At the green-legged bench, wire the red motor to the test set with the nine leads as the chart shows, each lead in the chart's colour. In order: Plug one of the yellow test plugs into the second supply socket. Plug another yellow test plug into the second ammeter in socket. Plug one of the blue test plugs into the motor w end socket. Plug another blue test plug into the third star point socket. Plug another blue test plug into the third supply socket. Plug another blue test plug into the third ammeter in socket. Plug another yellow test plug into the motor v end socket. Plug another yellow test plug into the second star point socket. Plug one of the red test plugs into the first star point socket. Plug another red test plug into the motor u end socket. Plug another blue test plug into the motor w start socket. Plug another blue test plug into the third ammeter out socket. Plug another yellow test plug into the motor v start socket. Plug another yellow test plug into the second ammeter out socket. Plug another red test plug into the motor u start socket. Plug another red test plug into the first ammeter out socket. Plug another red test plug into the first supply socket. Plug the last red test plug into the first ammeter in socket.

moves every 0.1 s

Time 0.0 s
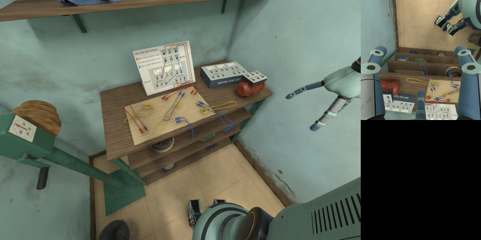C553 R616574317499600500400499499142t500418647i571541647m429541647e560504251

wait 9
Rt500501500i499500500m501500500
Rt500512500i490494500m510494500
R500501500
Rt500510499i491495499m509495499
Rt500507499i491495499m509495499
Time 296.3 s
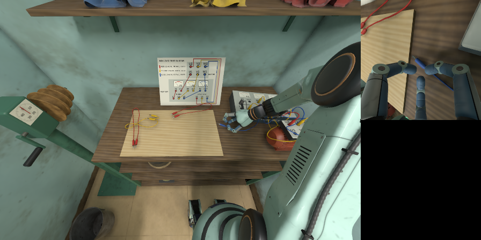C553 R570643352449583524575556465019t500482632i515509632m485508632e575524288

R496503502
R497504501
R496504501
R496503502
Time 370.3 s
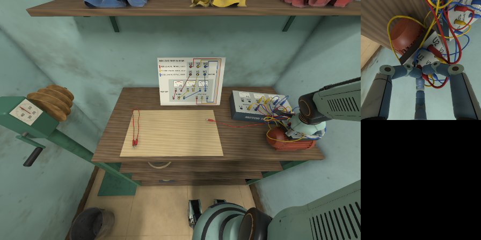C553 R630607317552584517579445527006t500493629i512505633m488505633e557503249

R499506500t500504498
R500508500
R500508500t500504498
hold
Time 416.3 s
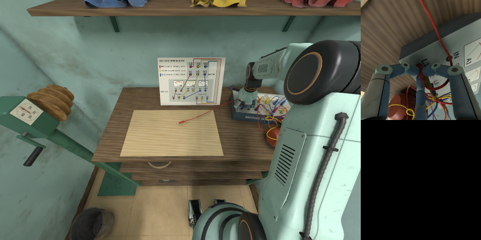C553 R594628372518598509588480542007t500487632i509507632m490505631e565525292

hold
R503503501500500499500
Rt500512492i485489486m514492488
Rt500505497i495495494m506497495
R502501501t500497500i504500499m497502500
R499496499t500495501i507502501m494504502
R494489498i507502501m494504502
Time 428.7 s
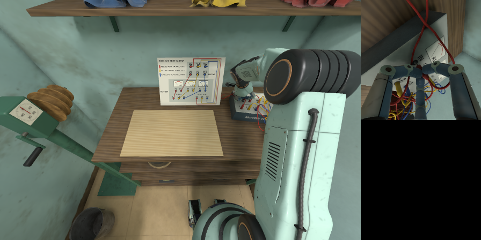C553 R600625388549584522578446532005t500494629i512505634m488505634e560530298

R499506499i484493488
R500507500m516492488
R500508500
R500507500
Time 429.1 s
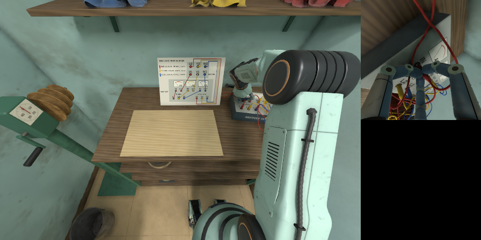C553 R600627388549584522578446532005t500495628i512505634m488505634e560531299

R500505500
hold
hold
R500500501500500500500
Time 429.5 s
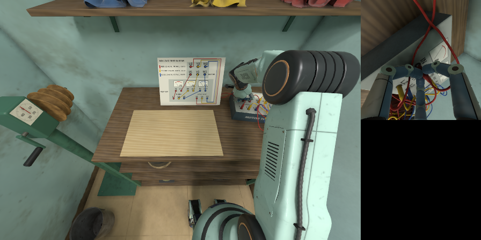C553 R600627388549584523578446532005t500495628i512505634m488506634e560531299

hold
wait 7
Ri485494488m515493488
R500502500t500498501i490497492m509496492
R501503500t500491503i499502496m501501496
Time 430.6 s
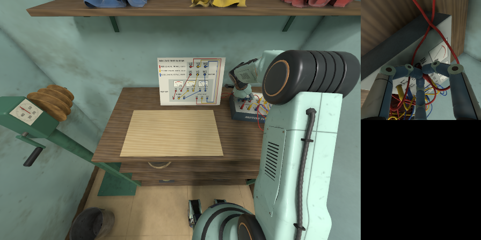C553 R600627388550584523578445532005t500495628i512504634m488505634e560531299

Rt500487505i504505499m496504499
Rt500488504i505506500m495505500
Rt500491502i505505501m495504501
Ri502502500m498502500
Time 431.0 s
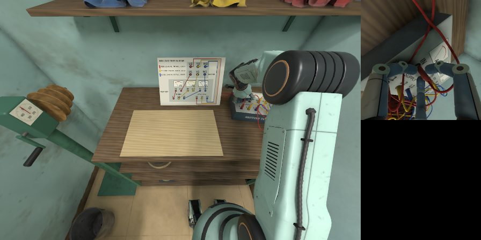C553 R600628388549584523578446532021t500483632i516509633m484509633e560531299

Rt500494502
R499501499499500501500m501500500
R500499500497500504500
R502497500496500508500t500495503
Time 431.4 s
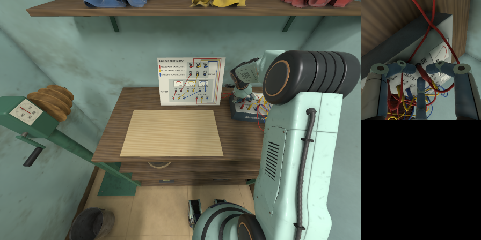C553 R600627388547586521579449533024t500479633i517510633m484510633e561532299

R503497501494500513500m500499500
R504497501492500516500t500500501
R504497502491500517500t500501500i499499500
R504497502493500515500t500503499
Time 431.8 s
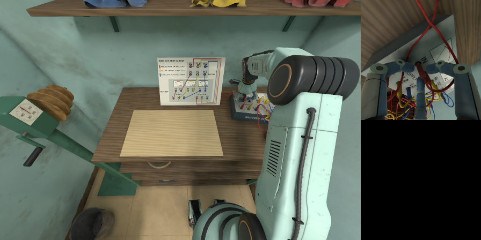C553 R601626388530595512587468537025t500477634i517510632m484509633e567535302

R502499501496500509500t500503498i499499499m502499499
Rt500505497i496498498m505498498
Rt500505497i495497497m506497497
Ri497498498m503498498
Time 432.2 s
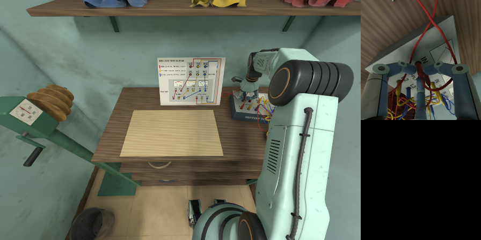C553 R601626388519598507590480538018t500482632i514508631m486508631e569538303

Rt500501500i499499500m501499500
Rt500505498i494497497m506497497
Rt500509495i488493492m512493492
Rt500512493i485491488m515491488
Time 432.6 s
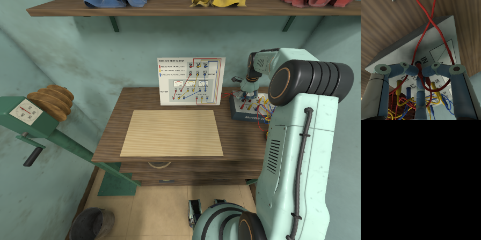C553 R601626388519598507590479538008t500486630i510505629m491505629e569538303

Rt500512493i485492489m515491489
R501502500t500513493i485492489
R501504500501500500500t500513492m515491488
R501507500i484491487m516491487
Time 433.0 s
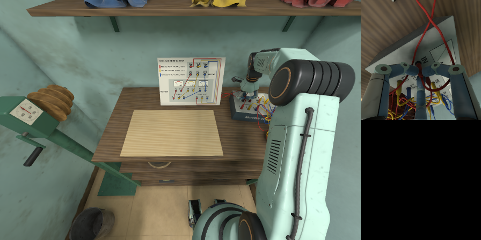C553 R601626388519598508590479538008t500487631i510506630m491506630e569538303

R501509500t500513491
R501511501
R501512501
R501513501
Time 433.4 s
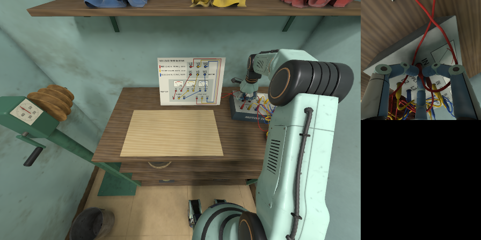C553 R601627388519598509590479538008t500487630i510506630m491506630e569538303

R501512500
R501515501
R501517501
R501501502500500500500
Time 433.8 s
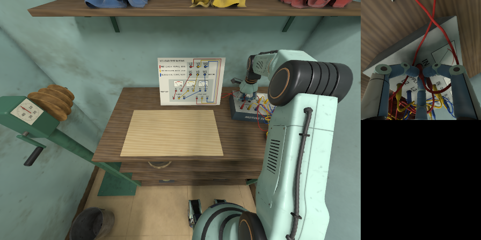C553 R601628389519598509590479538008t500488629i510507629m491507630e569538304

R501500501499500500500t500512495i484489488
R501502501
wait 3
R502504500t500513492
Rt500507498i490493494m510493494
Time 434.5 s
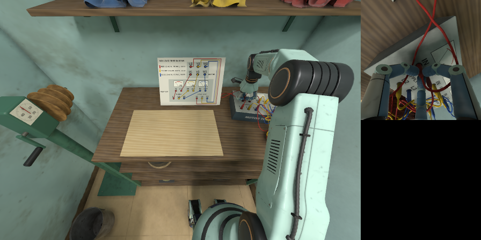C553 R601627388519598508590479538008t500487631i510507631m491506631e569538303

Rt500489511i508504509m491504509
R501502500t500472515i526514515m475513513
R498497499t500466513i528516513m468518514
R494486497t500473505i524513507
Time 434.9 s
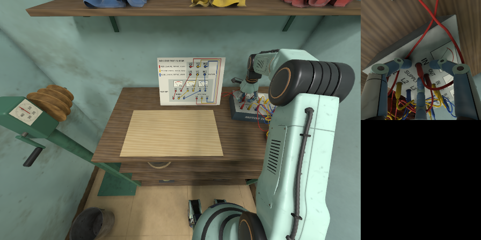C553 R601627388519598508590479538040t500471643i524514643m477514642e569537302

R490477491499500501500t500481500i512507502
R487470484498499504500t500492498i505503501m496502500
R484465473497499506500t500487502i488493497m512493497
R483464463496499507500t500499503i475485490m525485490
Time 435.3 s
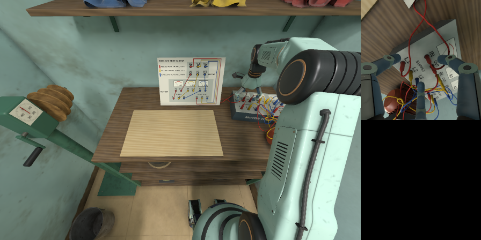C553 R595615381514599506591485539080t500444646i538522646m462522646e566529295

R482467455497498506500t500501501i503502501m497501501
R482470450497498504500t500511499m488507503
R483470451498498502500t500507499i505503503m495503503
R484468455499498500500t500502500i506504501m494504501
